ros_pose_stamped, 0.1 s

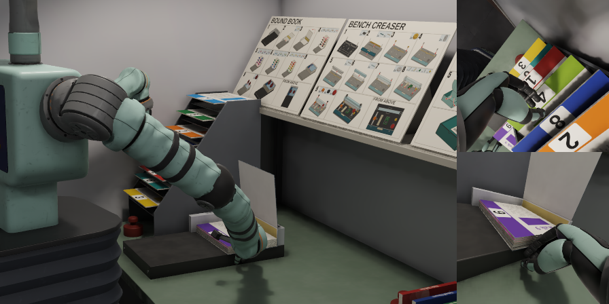R 549 -11 846, 3 58 -81, 89 35 29, 5, tips 13 30 105, 18 47 105, 3 48 105. L 564 383 1104, 81 -17 -56, 55 -11 83, 12, tips 13 -27 105, 18 -52 105, 4 -52 105. Base. Camera -561 -1433 1507, 59 78 -20, 80 -60 0
right_pose: {position: {x: 0.5493, y: -0.0113, z: 0.8458}, orientation: {x: -0.502, y: -0.809, z: -0.268, w: 0.145}}
right_gripper: {position: 0.0048}
right_thumb: {thumb_x: 0.0128, thumb_y: 0.0304, thumb_z: 0.1048}
right_index: {index_x: 0.0176, index_y: 0.0473, index_z: 0.1047}
right_middle: {middle_x: 0.0032, middle_y: 0.0482, middle_z: 0.1050}
left_pose: {position: {x: 0.5644, y: 0.3835, z: 1.1039}, orientation: {x: 0.683, y: 0.561, z: 0.294, w: 0.364}}
left_gripper: {position: 0.0119}
left_thumb: {thumb_x: 0.0127, thumb_y: -0.0272, thumb_z: 0.1049}
left_index: {index_x: 0.0181, index_y: -0.0518, index_z: 0.1048}
left_middle: {middle_x: 0.0039, middle_y: -0.0517, middle_z: 0.1050}
base: {forward: 0.0000, left: 0.0000, turn_left: 0.000}

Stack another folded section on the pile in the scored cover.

right_pose: {position: {x: 0.5491, y: -0.0067, z: 0.8468}, orientation: {x: -0.501, y: -0.810, z: -0.268, w: 0.147}}
right_gripper: {position: 0.0115}
right_thumb: {thumb_x: 0.0130, thumb_y: 0.0304, thumb_z: 0.1048}
right_index: {index_x: 0.0196, index_y: 0.0614, index_z: 0.1077}
right_middle: {middle_x: 0.0032, middle_y: 0.0486, middle_z: 0.1048}
left_pose: {position: {x: 0.5647, y: 0.3847, z: 1.1036}, orientation: {x: 0.682, y: 0.560, z: 0.298, w: 0.364}}
left_gripper: {position: 0.0123}
left_index: {index_x: 0.0182, index_y: -0.0517, index_z: 0.1049}
left_middle: {middle_x: 0.0038, middle_y: -0.0520, middle_z: 0.1045}
base: {forward: 0.0002, left: 0.0001, turn_left: 0.000}
